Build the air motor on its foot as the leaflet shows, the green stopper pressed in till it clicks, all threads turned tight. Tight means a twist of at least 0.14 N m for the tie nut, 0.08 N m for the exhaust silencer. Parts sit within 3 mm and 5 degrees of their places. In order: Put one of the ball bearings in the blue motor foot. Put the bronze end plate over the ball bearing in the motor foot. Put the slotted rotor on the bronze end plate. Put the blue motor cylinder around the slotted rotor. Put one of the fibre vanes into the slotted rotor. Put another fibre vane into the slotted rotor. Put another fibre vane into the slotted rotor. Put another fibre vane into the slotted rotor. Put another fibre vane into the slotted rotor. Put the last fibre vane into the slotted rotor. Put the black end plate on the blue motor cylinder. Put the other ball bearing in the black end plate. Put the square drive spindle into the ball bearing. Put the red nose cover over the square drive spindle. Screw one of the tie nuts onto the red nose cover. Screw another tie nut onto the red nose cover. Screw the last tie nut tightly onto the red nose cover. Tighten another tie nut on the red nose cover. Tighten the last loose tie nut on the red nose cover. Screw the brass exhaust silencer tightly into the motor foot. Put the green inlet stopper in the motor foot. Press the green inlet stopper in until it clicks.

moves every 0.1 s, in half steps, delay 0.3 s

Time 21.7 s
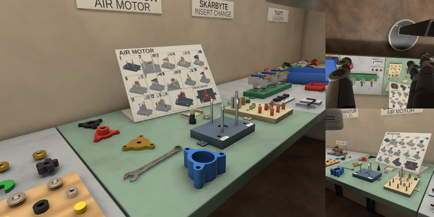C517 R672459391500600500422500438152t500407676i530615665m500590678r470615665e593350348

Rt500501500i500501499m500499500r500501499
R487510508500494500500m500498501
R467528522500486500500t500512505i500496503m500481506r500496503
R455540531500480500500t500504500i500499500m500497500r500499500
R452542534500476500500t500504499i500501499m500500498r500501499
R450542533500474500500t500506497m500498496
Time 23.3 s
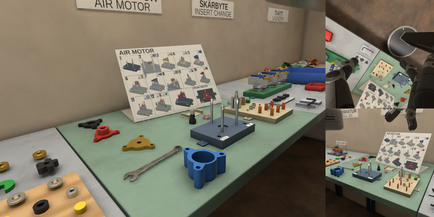C517 R645484410500600499466500406115t500428676i530623658m500567678r470623658e590352357

R452542534500464500500t500507500m500494500
R452540534500462500500t500508500m500489500
R450540533502462501500t500508500m500494500
R450542533502462501500t500508500m500489500
R453542532500462500500t500507500m500494500
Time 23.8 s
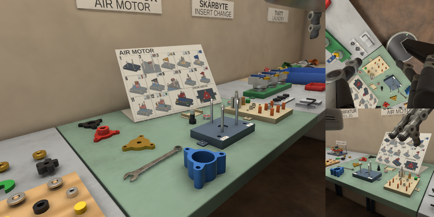C517 R631495419500600499500499400094t500439676i530623658m500556678r470623658e591355364

R453540532500462500500t500509500m500489500
R452540534502462501500t500511500m500494500
R451542531502462501500t500512500m500489500
R451542531502464501500t500512500m500494500
R452542534502464501500t500512500m500490500e502526537
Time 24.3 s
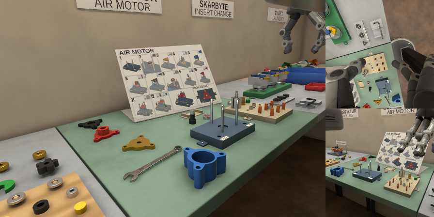C517 R618507429500600499537499407070t500450676i530623658m500543678r470623658e590360374

R452542534500464500500t500506500m500494500e502528537
R453542532500464500500t500511500m500494500
R453542532502464501500t500507500m500494500
R451542531502466501500t500512500m500489500
R453542532500468500500t500511496i500499500m500484495r500499500
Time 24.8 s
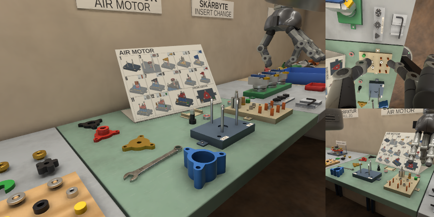C517 R605519438500600499567500426041t500466676i530623658m500530678r470623658e590368385

R444548539500462500500t500504500i500501498m500497500r500501499
R431560546502456501500t500505499i500502498m500495499
R425568550502456501500t500516494i500502499m500478491r500501499
R425570550500458500500t500502500i500505495m500500501r500504497e473568552
R439564542502466501500t500509497i500502498m500489496r500502498e478562543
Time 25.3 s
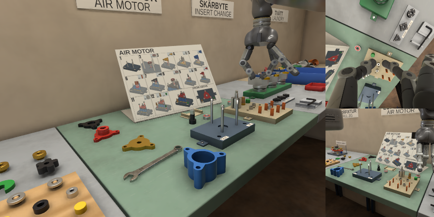C517 R591531447500600499589500454014t500479675i530620661m500516676r470620661e586378396

R456552529502478501500t500495503i500503497m500510505r500504496e480550531
R475530517503488499500i500502498e488530517
R492510506m500509503e496510505
R500500500
hold
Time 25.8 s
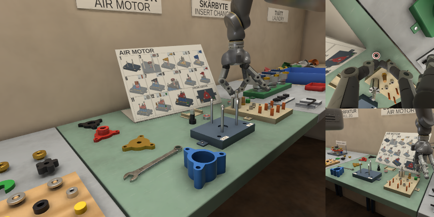C517 R573549459500600499599500487000t500486673i530623658m500508675r470623658e579395409

R500500500
hold
hold
R500506500
R499516504499500502500
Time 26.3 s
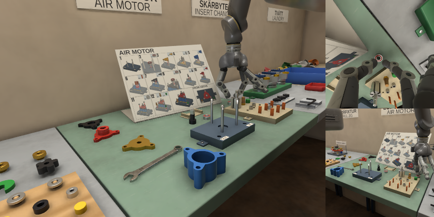C517 R572550460500600500599500488012t500481676i530624657m500517678r470625657e579396410

R499522504
R501522503
R500516500
hold
hold
Rt500504500m500495500
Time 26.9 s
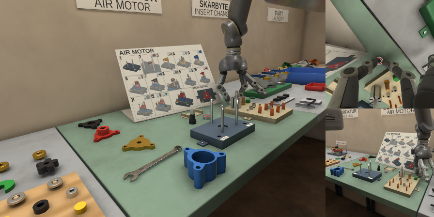C517 R572554461500600500599500488012t500481676i530624657m500517678r470625657e579400411

hold
Rt500504500m500495500
Rt500505500m500501500
Rt500505500
Rt500505500
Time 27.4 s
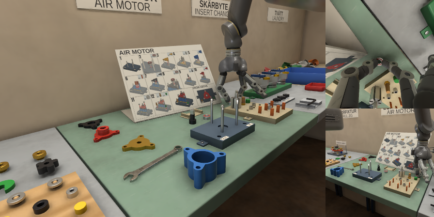C517 R572555461499600500599501489008t500484676i530624657m500515678r470625657e579400412

Rt500499500m500498499
Rt500508496i500497503m500483493r500496504
Rt500516492i500494505m500471486r500493506
Rt500522489i500493506m500465481r500493506
Ri500492506r500492506
Ri500492506r500492506
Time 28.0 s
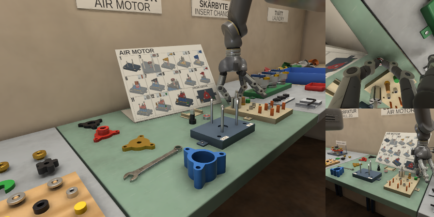C517 R572555461499600500599501489004t500488676i530624657m500515678r470624657e580400411

Ri500492506r500492506
Ri500492505r500492505
Ri500492505r500492505
R501502498i500492505r500492505
R501494498i500492505r500492505
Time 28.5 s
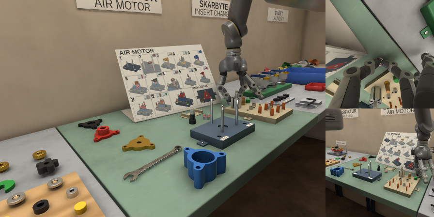C517 R572555461499600500599501489003t500488676i530612667m500514678r470612667e580400411

R501482498i500491504r500494503
R500466500
R500456500t500522488i500495502
R500446500r500497501
R500440500
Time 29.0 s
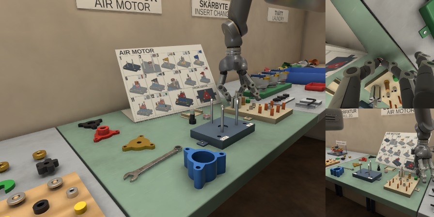C517 R572553461499600500599501488003t500487676i530599674m500514678r470600674e579399411

R500446500r500497501
R498462499
R500482500
hold
R500500500
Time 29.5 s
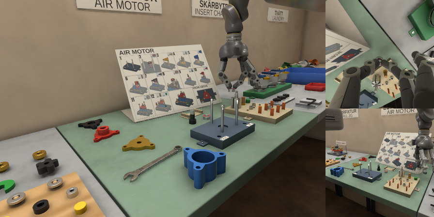C517 R572539461500600500599500488003t500487676i530595676m500514678r470596676e579389405

hold
B499500500
B490500500
B476500500
B462500499
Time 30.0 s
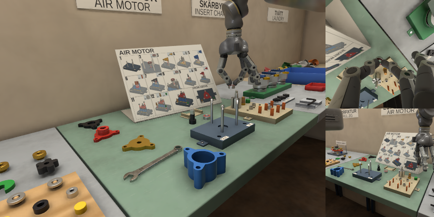C517 R572537461500600500599500488003t500487676i530595676m500514678r470595676e579387404

B452500499
B446500499
B445500499
B450500499
B460500500
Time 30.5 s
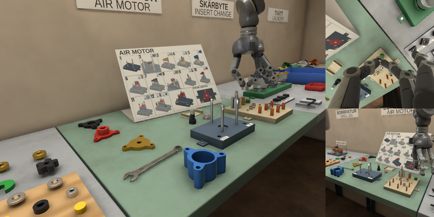C517 R583537446500600500599500488003t500487676i530595676m500514678r470595676e589387392

B473500500
B488500500
hold
hold
hold
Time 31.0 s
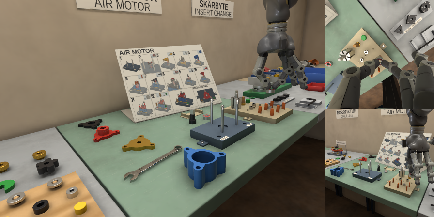C517 R597536429499600500599501488003t500488676i530595676m500514678r470595676e604387373

hold
hold
hold
R494488500
R485476495500502500500
